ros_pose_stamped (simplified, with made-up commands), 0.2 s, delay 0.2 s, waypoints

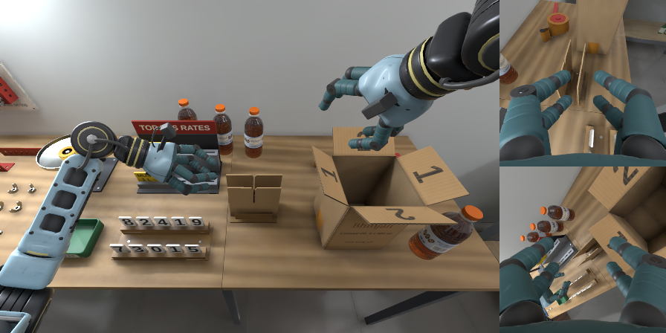R 445 -168 384, 56 17 -81, -59 -61 -53, 66, tips 19 -42 131, 19 40 131, -19 40 131, -19 -41 131. L 462 98 217, 8 -85 -53, -99 -12 4, 27, tips 19 21 131, 19 -22 132, -19 -22 132, -19 22 132. Base. Head 0 48. Camera 132 0 609, 67 0 -74, 0 -100 0
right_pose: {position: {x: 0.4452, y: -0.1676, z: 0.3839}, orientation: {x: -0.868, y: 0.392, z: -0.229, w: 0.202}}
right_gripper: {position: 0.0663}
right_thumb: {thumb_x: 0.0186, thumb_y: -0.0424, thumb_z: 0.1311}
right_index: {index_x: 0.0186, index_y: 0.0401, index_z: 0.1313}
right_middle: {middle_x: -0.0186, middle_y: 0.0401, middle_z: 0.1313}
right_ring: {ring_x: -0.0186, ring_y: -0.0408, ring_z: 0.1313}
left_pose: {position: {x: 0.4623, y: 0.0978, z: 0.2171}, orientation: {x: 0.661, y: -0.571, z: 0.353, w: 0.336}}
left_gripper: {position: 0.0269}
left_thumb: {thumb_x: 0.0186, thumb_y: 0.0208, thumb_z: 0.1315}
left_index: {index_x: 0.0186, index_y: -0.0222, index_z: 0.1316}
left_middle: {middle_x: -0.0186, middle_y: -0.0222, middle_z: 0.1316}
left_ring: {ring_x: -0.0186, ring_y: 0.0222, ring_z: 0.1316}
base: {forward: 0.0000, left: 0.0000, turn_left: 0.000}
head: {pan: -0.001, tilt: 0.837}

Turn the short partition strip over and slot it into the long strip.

right_pose: {position: {x: 0.5079, y: -0.0753, z: 0.4188}, orientation: {x: -0.808, y: 0.458, z: -0.270, w: 0.255}}
right_gripper: {position: 0.0454}
right_thumb: {thumb_x: 0.0186, thumb_y: -0.0296, thumb_z: 0.1310}
right_index: {index_x: 0.0186, index_y: 0.0301, index_z: 0.1312}
right_middle: {middle_x: -0.0186, middle_y: 0.0301, middle_z: 0.1312}
right_ring: {ring_x: -0.0186, ring_y: -0.0305, ring_z: 0.1311}
left_pose: {position: {x: 0.4718, y: 0.0978, z: 0.1755}, orientation: {x: 0.644, y: -0.600, z: 0.335, w: 0.336}}
left_gripper: {position: 0.0201}
left_thumb: {thumb_x: 0.0186, thumb_y: 0.0167, thumb_z: 0.1304}
left_index: {index_x: 0.0186, index_y: -0.0161, index_z: 0.1298}
left_middle: {middle_x: -0.0186, middle_y: -0.0161, middle_z: 0.1298}
left_ring: {ring_x: -0.0186, ring_y: 0.0161, ring_z: 0.1298}
base: {forward: 0.0001, left: -0.0001, turn_left: 0.000}
head: {pan: -0.005, tilt: 0.836}
